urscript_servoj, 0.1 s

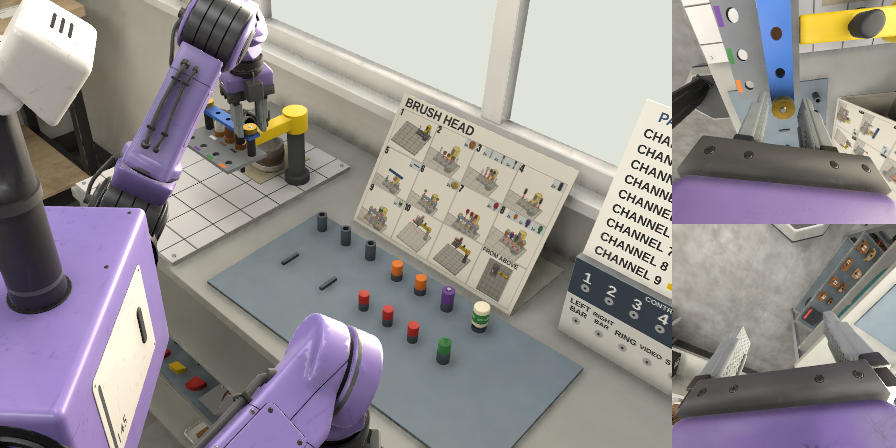R joints 150 52 57 121 -17 -109 93, 380 -189 333, 0 0 -100, 0 100 0, 94. L joints 151 21 -82 95 50 -75 -135, 185 688 256, 0 0 -100, 87 49 0, 38. Torso joints 748. Base. Camera 398 -591 1001, -3 79 -61, 100 3 0
servoj([2.6244, 0.9094, 0.9957, 2.1072, -0.2992, -1.8971, 1.6166]) # right
rq_move(0) # right
servoj([2.6340, 0.3602, -1.4305, 1.6566, 0.8780, -1.3088, -2.3564]) # left
rq_move(151) # left
set_torso([0.748])
set_base([0.000, 0.000, 0.0000])

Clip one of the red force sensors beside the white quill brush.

servoj([2.6244, 0.9115, 0.9951, 2.1078, -0.3000, -1.8976, 1.6159]) # right
servoj([2.6433, 0.3370, -1.4427, 1.6501, 0.8809, -1.3463, -2.3088]) # left
set_base([0.000, 0.000, 0.0006])
